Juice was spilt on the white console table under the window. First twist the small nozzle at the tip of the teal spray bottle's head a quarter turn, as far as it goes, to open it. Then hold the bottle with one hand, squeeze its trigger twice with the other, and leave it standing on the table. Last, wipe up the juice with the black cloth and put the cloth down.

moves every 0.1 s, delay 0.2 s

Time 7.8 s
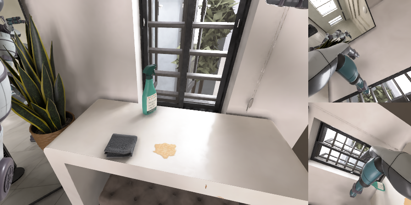C531 R551492335432490572571512569119t521486652i530630654m506630655e648572260 L425486377548492587588500452119t521513652i530370654m506370654e385600313

hold
Ri499500500m500498500
Ri497500500m500476498
Ri494500500m501446482
Ri493500499m502435454
Rm502455449
Rm502482466
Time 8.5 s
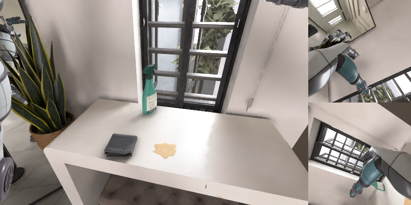C531 R551492335432490572571512569094t521486652i524628654m507573632e648572260 L425486377548492587588500452119t521513652i530370654m506370654e385600313

hold
Rm500498492
Ri500499500m500499494
R499502504500499500500t500503501i500496501m500500496 L503506503499500501500t500499500
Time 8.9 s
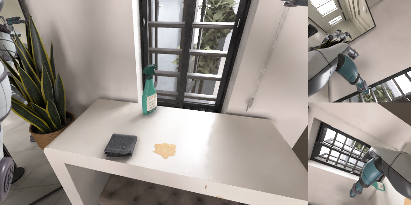C531 R551492335432490572571512569083t521486652i522626654m508555597e648572260 L425486377548492587588500452119t521513652i530370654m506370654e385600313

R498504509500497500500t500507501i499494500 L508516508498501502500t500493502i500504501m500502500
R496507516501495500500t500510501i499494499 L513528515496502503500t500499500i500501500
R495509521501494500500t500510500i500495498 L518538521494503504500t500500501i500501500m500502500e502520488
R495511524501493500500t500510500 L520543523494503504500e502521486
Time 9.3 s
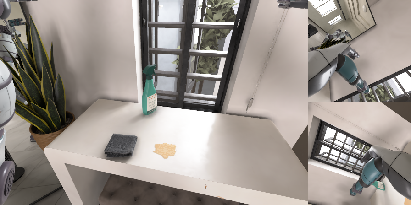C531 R549493339429490569568512572071t522494653i521615657m508554593e647575260 L428492380549496587587501451117t522510653i530373654m506371654e386604311

R494511524501492500500t500510500i500496499 L520543522494503504500m500501500e503520486
R494511523501492500500t500510500i500493500 L521542521494503504500e503518488
R494512523501492500500t500511500 L521543522494503504500e504516489
R493513524501492500500t500504500i500495500 L522544523493503505500e505515490
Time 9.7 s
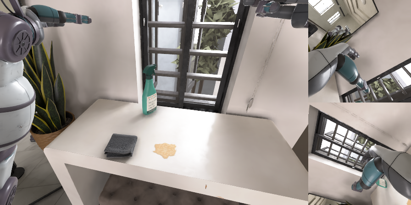C531 R546498349421490561560511579054t522507653i522608655m508554593e646581260 L437511390553507584585502447118t521511653i530373654m506372654e387612305

R493512524501493501500t500504500i500495500 L521543523494503505500e505513491
R493512523501493501500t499500500i500499500 L521543523494503504500e505512492
R492514522501492500500t500508500i500493500m500500498 L521543522494503504500e506511494
R492513522502492500500t500501500i500498500m500499500 L522542522494503504500e507509495
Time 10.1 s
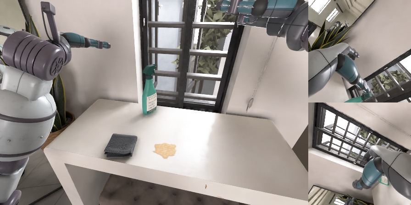C531 R543503359415489551550510586046t521512653i522602655m508554593e643586261 L447531400556519581582502443118t521511653i530373654m506373654e390618301

R492513522501493500500t500503500i500497500m500500501 L522542522494503504500e508509496
R492513522501493500500t500499500i500502500m500500501 L522542523494503505500e509508498
R492513522501492500500 L522543523493503505500e509507499
R492514522501492500500 L522543523494503504500e510506500
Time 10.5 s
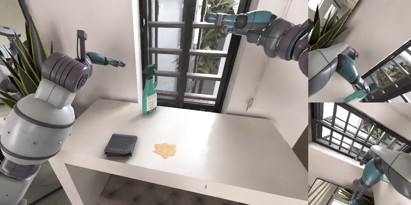C531 R539509368409488541540508591041t521516653i522599655m508554593e641588262 L457550410558530576579502439118t521511653i530373654m506373654e393622299

R492514521501492500500 L522542522494503504500e511506501
R491515521501492500500 L522543522494502504500e513505503
R490514521501492500500 L522541523494502504500e513503504
R490515521500493500500 L523542523494503504500e515503505
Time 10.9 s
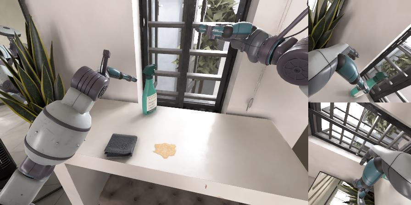C531 R535515377405488529528506596042t521515653i522601655m508554593e640587265 L466569420558541570577501436118t521511653i530373654m506373654e398625300

R490515521500493500500 L523541523494503504500e516503506
R491514518501493500500 L520537520495502504500e514502506
R494510514501495500500 L516528516496502503500
R497506508500497500500 L510517509
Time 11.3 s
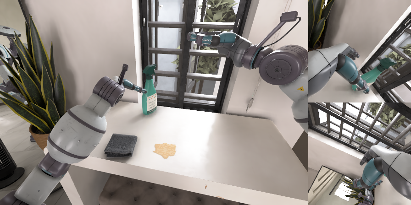C531 R530521385402487518517505598042t521515653i522601655m508554593e638584269 L476587429558550564574500433118t521511653i530373654m506373654e405626302

L504506503499500501500
hold
hold
L501500501t500499500i500501500
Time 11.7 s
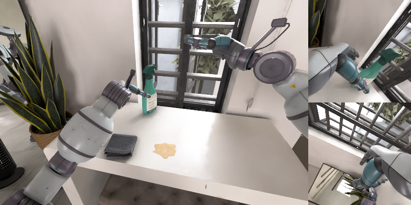C531 R529523387402487515514505599042t521515653i522601655m508554593e637584271 L479592432558553562573500432118t521511653i530373654m506373654e407626303

L506504507t500495501i500506501m500504500
L513508512500501500500t500492500i500509500m500507500
L518513517t500490500i500510500m500510500
L520516521t500490500i500510500m500510500e518499508
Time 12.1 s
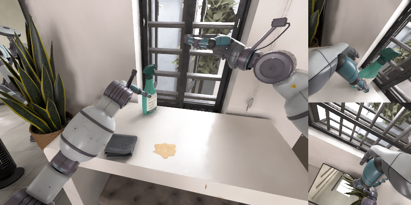C531 R529523387402487515514505599042t521515653i522601655m508554593e637584271 L482594435558553562573500431107t522506654i530379655m506376654e410626304

L521517521t500490500i500510500m500511500e519499508
L518516519t500490500i500510500m500511500e518499507
R500500500 L515514515t500489500i500510500m500511500
L511510511t500489500i500510500m500510500
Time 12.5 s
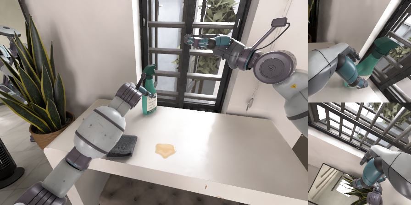C531 R529523387402487515514505599042t521515653i522601655m508554593e637584271 L490601443558553561573500431080t522493653i530393655m506391654e418626308

R499500500 L506505506t500490500i500511500m500510500
Lt500491500i500511500m500511500
Lt500491500i500511500m500511500
Lt500491500i500507500m500511500
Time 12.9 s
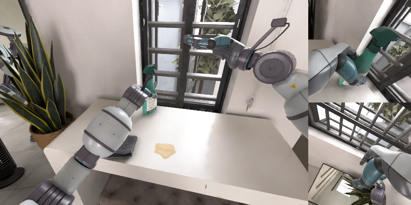C531 R529523387402487515514505599042t521515653i522601655m508554593e637584271 L493604447558553561573500431054t522480653i530406655m506404654e421626309

Lt500502500i500501500m500500499
Lt500492499i500505499m500501499
Lt501482496i500511497m500504498
R500500500 L500500500t501476494i500515496m500507498
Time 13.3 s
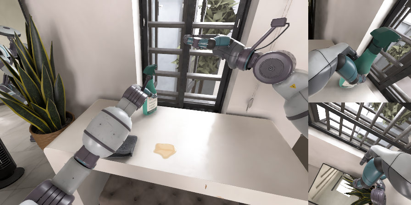C531 R529523387402487515514505599042t521515653i522601655m508554593e637584271 L493604447558553562573500431048t522478654i530410655m506408654e421626309

Lt501477495
Lt502475495i499517496m500510498
hold
hold
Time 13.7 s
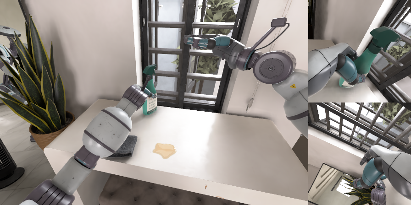C531 R529523387402487515514505599042t521515653i522601655m508554593e637584271 L493604447558553562573500431045t522476653i530411654m506409654e421626309

hold
R497505505501498500500t500502500i500498500 L500492500
R493510512501495500500t500505500i500495500 L500484498500501500500
R490515518501493500500t500509500i500492500 L498477490500504500500
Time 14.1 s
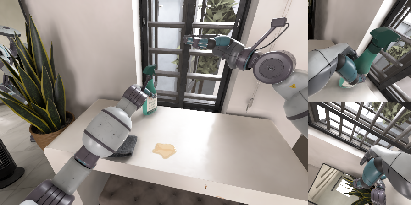C531 R529523388402487514513505599041t521515653i522600655m508554593e636584272 L493603447558553562573500431045t521476653i529412654m505410654e421625310

R487518521501492500500t500510500i500490500 L494476479500508500500e476495498
R485520522501491500500t500501500i500498500 L490480468500513499500e462497490
R484521522501490500500t500505499i500494499m500500499 L489487461500516499500e454498483
R485521521501491500500t500499500i500498500m500501500 L489491458500518500500e452497480
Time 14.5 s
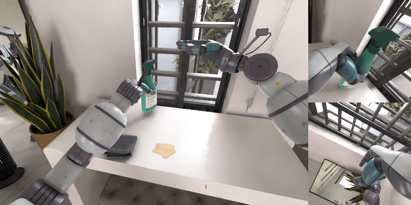C531 R523531396401487501501504600028t521524653i522591655m508554593e624592279 L491594438565553555565500424045t521476653i529412654m505410654e412624308

R485521521501491500500t500503500i500496500m500501500 L489492458500518500500e451494479
R485521520501491500500t500503500i500497500m500500501 L489492457500518499500e451490479
R484522520501491500500t500504500i500497500 L489492458499518499500
R484522520501491499500t501507499i501493499m500500499 L491493465499516499500
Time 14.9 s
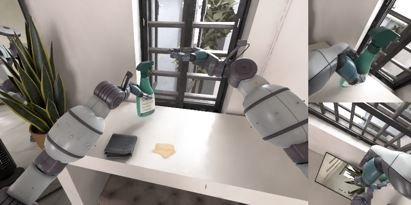C531 R517540405402487487486502599024t521527653i522588654m509555593e608598289 L488591419576553537544501410045t521476653i529412654m505410654e392622299

R484521519501492499500t500500501i500500501m500500499 L494494474500512500500
R488518515501493500500t500501500i500499500 L497497486500507500500
R491513511501495500500t500499500i500502500m500500501
R495506506i500501500
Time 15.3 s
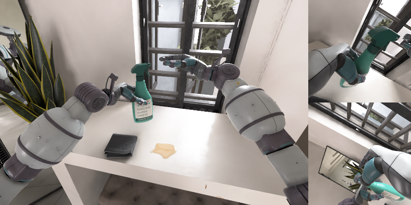C531 R511549412404487474473500596020t522530653i523585655m509554592e594598297 L485589407581553524528500404045t521476653i529412654m505410654e381618294

L499498500
R500500499500500500500
L500498499
hold
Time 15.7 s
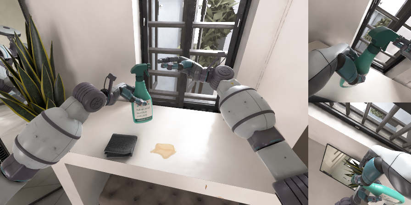C531 R509551414405488472471499596020t522530653i523586655m509555593e591598299 L485589407581553523527500404045t521476653i529412654m505410654e380618294

hold
hold
R495500499500499499500t500503500i500497500
R490500498t500502500m500500499
